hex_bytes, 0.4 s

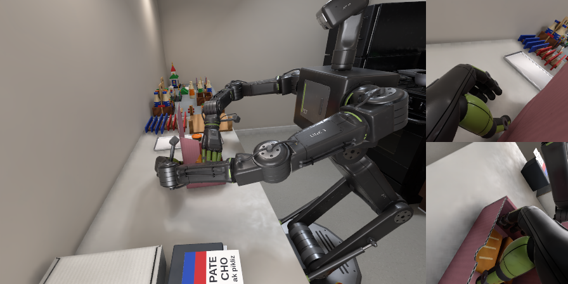R -23 430 679, -20 98 -2, 14 1 -99, 93, tips 15 -6 125, 21 101 126, 4 103 126, -13 101 122, -28 99 105. L -172 425 701, 34 48 81, 92 0 -39, 36, tips 15 -22 124, 21 -73 125, 4 -72 126, -13 -73 121, -28 -74 109. Base. Camera 1312, -2 44 90, 100 5 0

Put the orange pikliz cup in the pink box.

7A47845418008008000AB8008008008008008008007D37FE8008008008008008008008008008008008009F8800800800800800800800800800800800800800800800800800800
